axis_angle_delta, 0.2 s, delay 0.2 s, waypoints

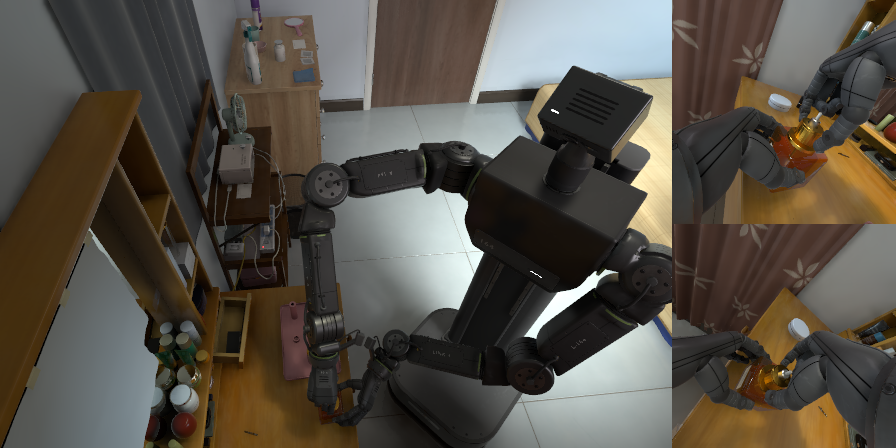R 561 -138 840, -2 -2 -100, 73 68 -3, 23, tips 13 14 104, 13 64 106, 5 36 62, -8 33 54, -18 33 48. L 549 -131 795, 72 -56 -41, -62 -78 -1, 52, tips 13 -10 105, 18 -75 107, 4 -74 106, -10 -75 103, -23 -72 92. Base. Camera 771 92 1805, -47 -46 -75, -70 72 0

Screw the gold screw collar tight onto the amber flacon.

right position: 0.3 -0.1 0.2; rotation: 0.01 -0.01 1.00 21.4; gripper: 2.4; thumb: 0.0 0.0 0.0; index: 0.0 0.0 0.0; middle: 0.0 0.0 0.0; ring: -0.1 0.0 0.1; little: 0.0 0.0 0.2
left position: 0.1 0.0 -0.1; rotation: 0.24 0.87 -0.43 0.1; gripper: 3.7; thumb: 0.0 -4.2 -1.4; index: 0.0 1.2 0.0; middle: 0.1 2.1 -0.4; ring: 0.0 0.5 0.0; little: -0.1 -0.2 -0.1
base: 0.0 0.0 0.1
